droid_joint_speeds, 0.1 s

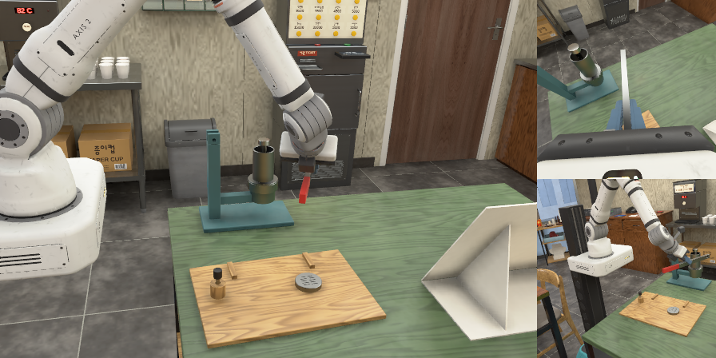R joints 11 36 111 68 47 47, 611 51 1034, 27 64 -72, 92 -38 0, 12. Torso joints 613. Base. Camera 279 -923 1465, 22 88 -41, 97 -23 3

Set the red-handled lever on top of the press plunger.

[-0.20, 0.01, -0.36, -0.49, 0.43, 0.19, 1.00, 0.000, 0.000, 0.000, 0.00]
